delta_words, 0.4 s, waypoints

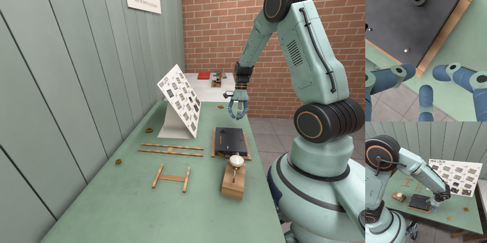R 275 433 790, -9 96 -27, 17 28 94, 23, tips 0 -23 145, 15 9 144, -15 9 144. Base. Camera 524, -3 49 87, 100 6 0

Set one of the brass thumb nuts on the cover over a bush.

R right 67 down 13 away 142 tipaway 15 tipright 5 open 15t500496502i508505503m492505503 B500500500
